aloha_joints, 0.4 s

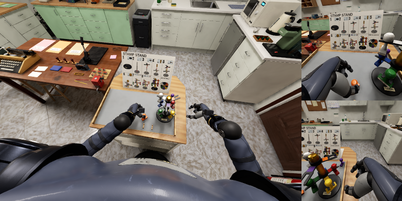R joints -18 32 -5 136 25 -58 57, 410 -180 185, 18 57 -80, 96 -28 1, 26, tips 15 19 124, 15 76 126, 6 44 74, -10 40 66, -21 40 59. L joints -8 29 -35 128 -9 -66 84, 403 101 117, 20 -48 -86, -91 -42 2, 26, tips 15 -18 124, 15 -75 126, 7 -44 74, -10 -41 66, -21 -39 60. Torso joints 878. Base. Head 8 57. Camera 118 10 716, 54 8 -84, 14 -99 0
[-0.141, 0.509, -0.615, 2.239, -0.149, -1.145, 1.472, 0.27, 0.015, -0.018, 0.124, 0.015, -0.075, 0.126, 0.007, -0.044, 0.074, -0.010, -0.041, 0.066, -0.021, -0.039, 0.060, -0.316, 0.566, -0.088, 2.365, 0.438, -1.018, 0.995, 0.27, 0.015, 0.019, 0.124, 0.015, 0.076, 0.126, 0.006, 0.044, 0.074, -0.010, 0.040, 0.066, -0.021, 0.040, 0.059, 0.878, 0.000, 0.000, 0.000, 0.139, 0.998]

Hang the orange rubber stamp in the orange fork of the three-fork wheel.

[-0.154, 0.500, -0.616, 2.212, -0.172, -1.117, 1.483, 0.27, 0.015, -0.018, 0.124, 0.015, -0.075, 0.126, 0.007, -0.044, 0.074, -0.010, -0.041, 0.066, -0.022, -0.039, 0.060, -0.316, 0.566, -0.089, 2.365, 0.438, -1.018, 0.995, 0.27, 0.015, 0.018, 0.124, 0.015, 0.076, 0.126, 0.006, 0.044, 0.074, -0.010, 0.040, 0.066, -0.022, 0.040, 0.058, 0.878, 0.000, 0.000, 0.000, 0.139, 0.998]
